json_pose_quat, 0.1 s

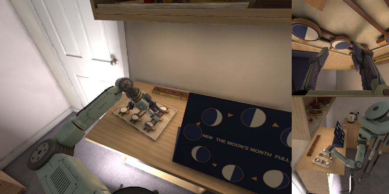R 638 -191 47, -19 -62 -76, 96 -29 1, 58. Base. Camera 239 -23 512, 75 -21 -63, -26 -96 0
{"arm": {"position": [0.638, -0.191, 0.047], "rotation": [0.206, 0.756, 0.557, -0.275], "gripper": 0.058}, "base": [0.000, 0.000, 0.000]}

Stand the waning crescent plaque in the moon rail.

{"arm": {"position": [0.638, -0.191, 0.038], "rotation": [0.205, 0.757, 0.557, -0.274]}}
